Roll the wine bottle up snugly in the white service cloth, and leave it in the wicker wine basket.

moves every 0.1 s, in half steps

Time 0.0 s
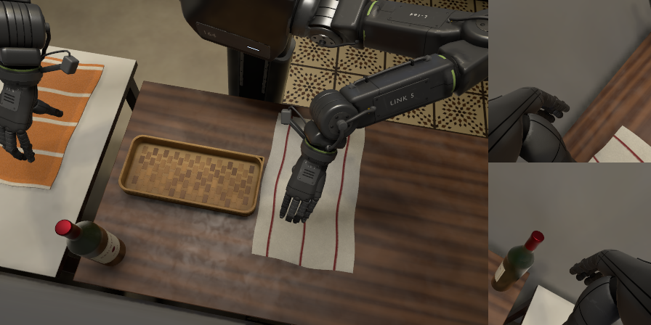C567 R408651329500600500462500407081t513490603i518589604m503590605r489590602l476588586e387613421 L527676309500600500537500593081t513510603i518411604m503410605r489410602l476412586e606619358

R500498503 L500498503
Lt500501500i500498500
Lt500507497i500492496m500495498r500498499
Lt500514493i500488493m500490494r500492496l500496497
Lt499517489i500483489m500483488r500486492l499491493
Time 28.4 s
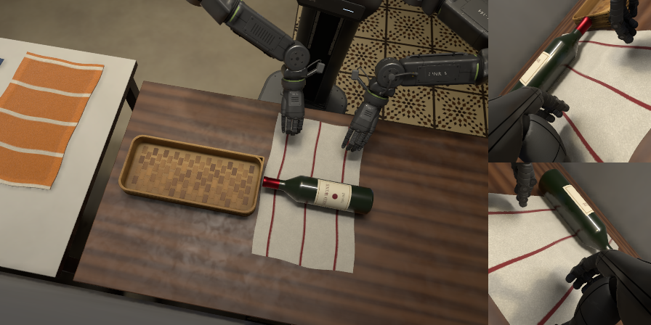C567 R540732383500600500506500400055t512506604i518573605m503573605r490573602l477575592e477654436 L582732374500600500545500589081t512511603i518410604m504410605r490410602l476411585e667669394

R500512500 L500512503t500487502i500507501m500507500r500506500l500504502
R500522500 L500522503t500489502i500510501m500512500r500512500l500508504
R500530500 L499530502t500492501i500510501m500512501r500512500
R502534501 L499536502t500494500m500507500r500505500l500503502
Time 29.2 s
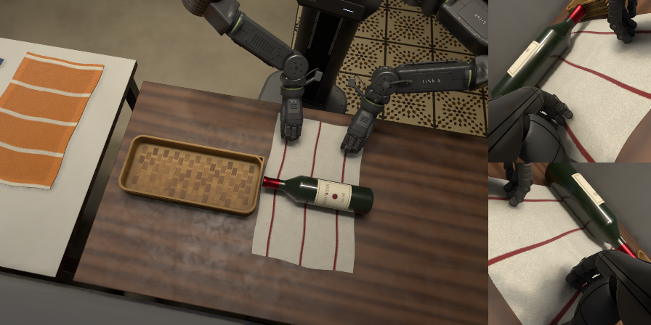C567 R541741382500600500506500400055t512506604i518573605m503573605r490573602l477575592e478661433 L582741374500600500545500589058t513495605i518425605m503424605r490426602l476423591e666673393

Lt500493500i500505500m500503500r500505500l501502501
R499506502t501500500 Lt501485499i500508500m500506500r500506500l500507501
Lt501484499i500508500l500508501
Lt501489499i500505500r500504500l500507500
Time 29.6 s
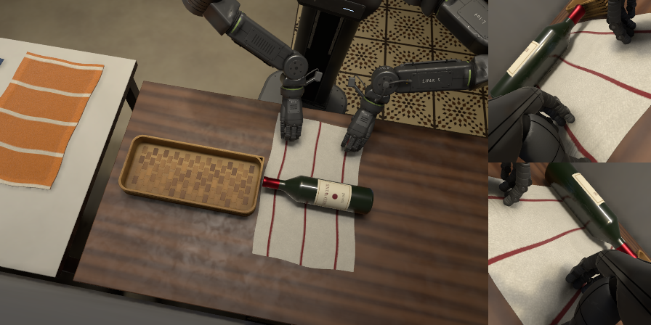C567 R541741382500600500506500400055t512506604i518573605m503573605r490573602l477575592e478661433 L582741374500600500545500589044t512486604i518433605m503427605r490431602l477430592e665674393

Rt501499501 Li500504500m500506500r500506500l500506500
L500506503t500501500m500506500r500506500l500505500
Ll500504500
R500504503 L500504503t500502501i500502500m500505500r500503500
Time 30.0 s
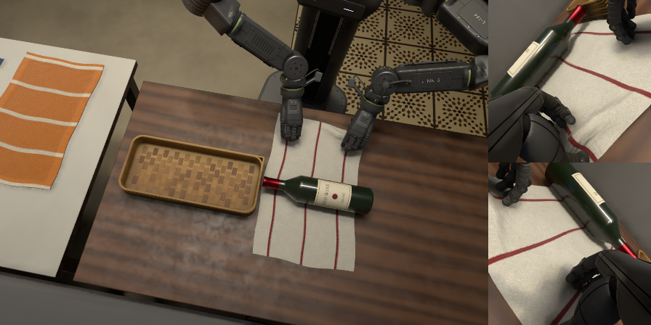C567 R541741382500600500506500400055t512505605i518573605m503573605r490573602l477575592e478661433 L582741374499600499545501589038t513482604i518435605m503429605r490438602l477436592e665674393

Rm500501501 Ll500502500
Lt500503501
Rt501498500i500499500m500500501r500499500l500499500 Lm500504500r500501500
Rt501504500i500496500m500499500r500494500l500494500 Li500502500r500501500l500501500
Rt501509500i500494500m500497500
R499504504t501512499i500493500m500496499r500495500l500496500 Lt500502500r500501500l500501500
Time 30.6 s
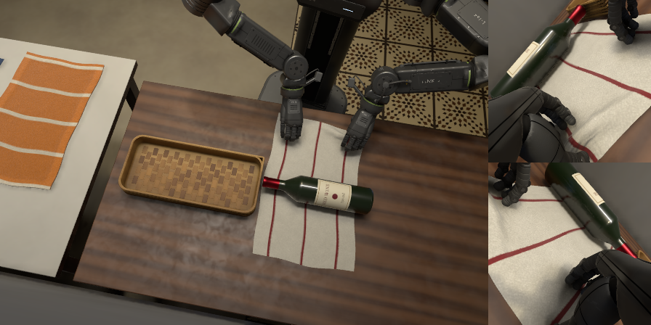C567 R541740382500600500506500400052t512506605i518570605m503572605r490569602l477570592e478661433 L582741374500600500545501589036t513482604i518435605m503432605r490440602l477438592e665674393

Rt501509500i500496500m500496500r500497500l500498500 Ll500501500
Rt501506499i500497500m500496500r500495500l500496500 Lm500503500
Ri500497500m500496500r500494500l500494500
Rt500505500i500496500m500496500r500495500l500495500 Lt500499500i500503500
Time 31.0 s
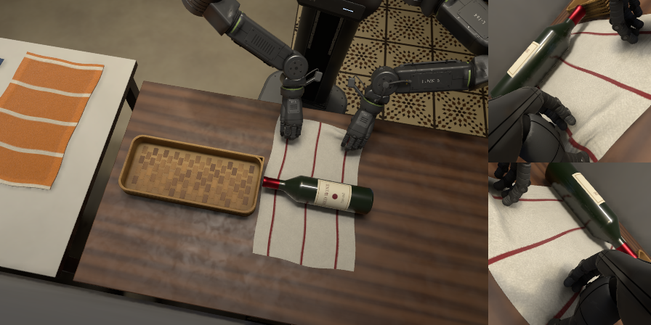C567 R541741382500600500506500400041t513513604i518565605m504567605r490563602l477565592e478661433 L582741374499600499545501589036t513483604i518436605m503433605r490441602l477439592e665674393

R500504500t501518497i500489498m500492499r500496500l500496500 L502504501t501486497i500509498m500507499
R498504499t503533490i499481496m500488498r500497500l500497500 L500504500t503472491i500517496m501511498
R498504496t504539482i499477493m500486496r500496500l500496500 L500504497t505463482i499523493m501515496r500502500l500502500
R498502496t504528485i499482494m500487497r500493500l500493500 L500502497t504472485i499518494m500514497r500504500l500504500
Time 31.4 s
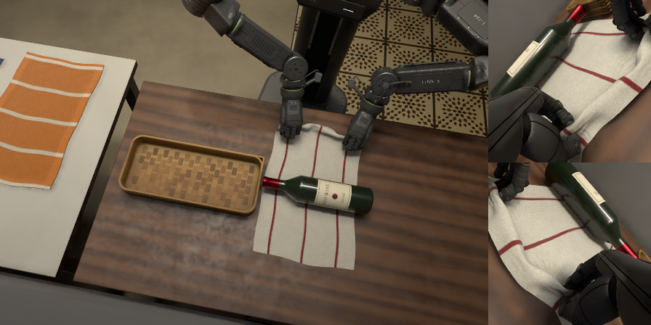C567 R541741382500600500506500400005t514537599i517551603m504558603r490559602l477561592e478661433 L582741373500600499545501589008t514464599i518448603m504438604r490441602l477439592e665674393

R498500496t502517491i500484494m500489498r500492500l500492500 L500500497t502483491i499515495m500511498r499506500l500506500
R498502496i500483493m500493499r500493500l500493500 L498502496t503485492i500517494m500507499r499506500l500506500
R498504496t503516490i500480492m500493498r500494500l500494500 Lt503484490i500519493m500507499r500506500l500505500
R497504495t503517490i500479492m501492498r500495500l500496500 L498504496t503482489i500520492m500507498r500505500l500505500
